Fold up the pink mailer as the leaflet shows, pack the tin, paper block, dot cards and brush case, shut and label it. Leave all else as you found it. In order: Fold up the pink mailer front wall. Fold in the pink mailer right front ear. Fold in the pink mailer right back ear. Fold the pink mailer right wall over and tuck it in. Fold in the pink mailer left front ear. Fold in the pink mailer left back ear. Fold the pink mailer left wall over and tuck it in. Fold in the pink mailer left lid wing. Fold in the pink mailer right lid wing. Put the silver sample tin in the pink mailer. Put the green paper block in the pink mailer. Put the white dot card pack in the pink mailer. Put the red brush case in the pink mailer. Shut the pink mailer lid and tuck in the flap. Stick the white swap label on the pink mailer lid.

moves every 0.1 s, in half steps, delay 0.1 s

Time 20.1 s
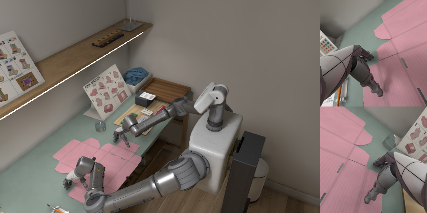C536 R443836611510599491425513564104t509489633i525612635m506613635r489614631e544764621 L393835519513599497595486472104t509510633i525388635m506388635r489387631e445763432

hold
hold
hold
hold
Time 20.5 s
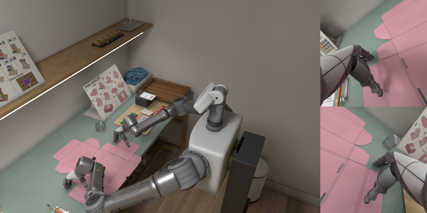C536 R443835611510599491425514564104t509489633i525612635m506613635r489614631e544764621 L393835519514599496595486472104t509510633i525388635m506388635r489387631e445763432

hold
R500502500 L503502496
R499506498500502500500m500501500 L503506496500502500500
R501510497 L503510496
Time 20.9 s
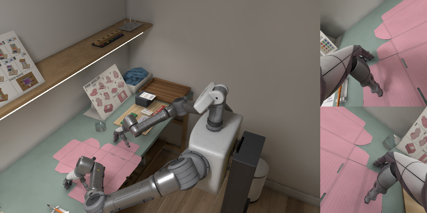C536 R443835611510599491425514564104t509489633i525612635m506613635r489614631e544764621 L393835519514599497595486472104t509510633i525388635m507387635r489387631e445763432

R502514499 L501514497
R502498499 L502498499
hold
Rm501502501
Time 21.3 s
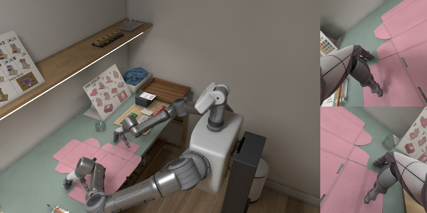C536 R443836611509599492425512565104t509489633i525612635m506613635r489614631e543764620 L393836518512599497595487471104t509510633i525388635m507387635r489387631e445763432

Rm500500501
hold
Rm500501500
R507500496499498498500 L507500496
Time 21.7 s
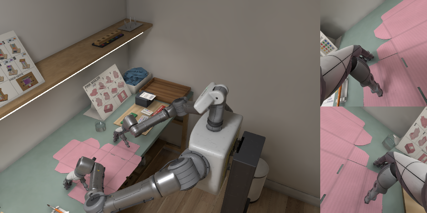C536 R443835611510599491425513565104t509489633i525612635m506614635r489614631e543764621 L393835519513599496595486471104t509510633i525388635m506387635r489387631e445763432

R517500489 L517498493497500499500m500500501
R529500478498498496500m501499500 L536498488m500501501
R541500462 L557498484m500502501
R551500451m500497500 L573498480500498500500
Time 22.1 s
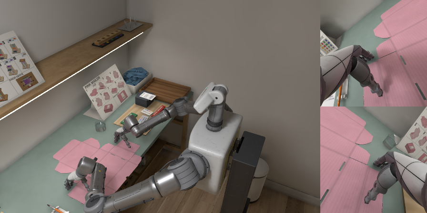C536 R446835609511599491425514564104t509489633i525612635m507616635r489614631e545764621 L396835517513599495595486472104t509510633i525388635m507386635r489387631e445763430

R556500439499498498500m500497500e524512503 L583500481m500502500e513512468
R557502441m500497500e524510503 L583500481
R557502450499498498500e528510506 L575500474m500503500
R552502466 L558500472501498497500
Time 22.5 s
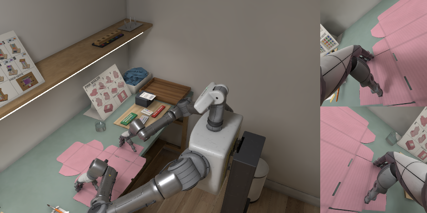C536 R456835598511599491424514564104t509489633i525612635m507614634r489614631e552767623 L412835514512599496595487472104t509510633i525388635m506386635r489387631e448766422

R539502475i500502499 L541500479
R524502485 L525500487
R512502493499498498500
Rm499497501 L504500500499500498500
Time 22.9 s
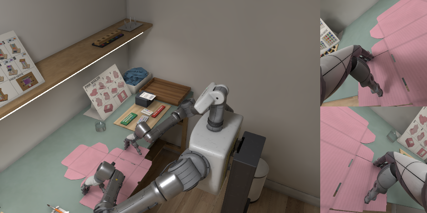C536 R464835593511599492424514563104t509489633i525611635m507614634r489614631e556768624 L420835509513599497595487473104t509510633i525388635m506388635r489387631e451768416

Ri500504498
L502500499499500498500m501501500
Ri501505498
hold
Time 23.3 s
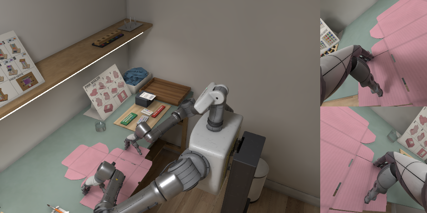C536 R464835593511599492423513563104t509489633i524610635m506614635r489614631e557768624 L421835509513599496595486473104t509510633i525388635m506388635r489387631e451768416

Ri501506497m500497501 Lt500496501i500497499m500499500
Lt504470505i501486494m500492500r500497499
Rm500497502 Lt511432499i503471483m499473494r498485495
Ri500504498 Lt517406478i503465475m499458485r495472488
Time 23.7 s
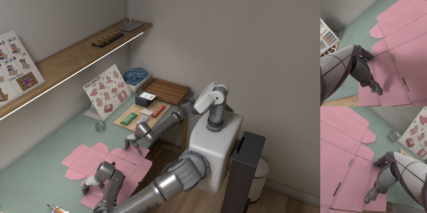C536 R464835593511599492423514563104t509489633i525612635m507614635r489614631e557768624 L421835509513599496595486473101t510502635i525383633m506387635r489386631e451767416

Ri500502499 Lt517417464i503470474m498464482r494466479
Li502484485m499476483r495479485
Ri500502499 Lm499487488r497489491
Lt502494493i500499498r498493493
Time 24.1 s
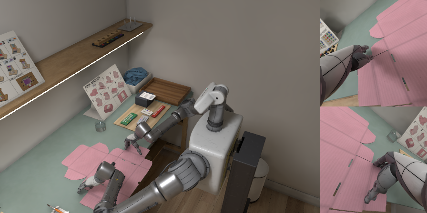C536 R464835593511599492423513563104t509489633i525610636m507613636r489614631e557768624 L421835509514599496595486473042t529402608i529346606m505340616r483351612e451768417

Rm500497500
R502486504t500503501i500501500m500498500r500497501 L502482499
R499458512t501507501i500497499m500499500r500493501 L502450499r500499499
R497442520496502500500t502510501i500494499r500490500 L504440500501502502500
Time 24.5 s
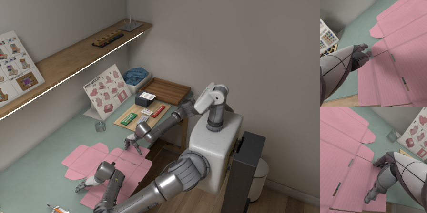C536 R464834593511599492423514563104t509490633i524608636m507612635r489614631e557768624 L421834509514599496595486473040t530396601i529345604m504334610r481344606e450767416

R496452522489506501500t502510500i500492499r500489500 L509456500502506504500
R492472524481510503500t502510500i501491500r500490500 L526480502502510504500i500500501
R489486526473514505500t502510500i500490500r500490500e511484512 L551496507504514507500e506506495
R490494528471516504500t502510500i500490500r500490500 L578506511505516509500
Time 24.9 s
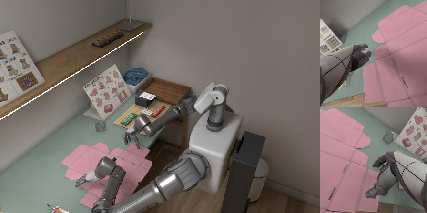C536 R463825597510598484425518564087t511503634i525599635m507612636r489600631e558763628 L423825510512599497595488470040t530396601i529344604m504334610r481343605e449764414

R489494526471518506500t502511500i500490500r500489500 L598510514505518509500
R487494523471516506500t500502500i500499500m500498500r500503500 L608512516504516507500
R486494521474514507500t500513499i500493500m500492500r500505500 L612512515503516505500e522542516
R486496521476514506500t500501500i500497500m500498500r500497500 L612514515503514505500e524542519
